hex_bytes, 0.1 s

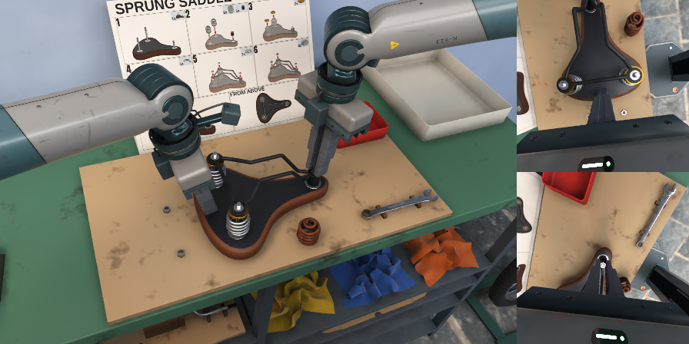R 152 581 568, 0 100 0, 59 0 -81, 12. L -41 615 490, 24 97 10, 38 0 -93, 0. Base. Camera 676, 5 73 68, 100 -8 0

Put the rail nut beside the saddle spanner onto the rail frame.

800800800800800800FFF800800800800800800FFF800800800
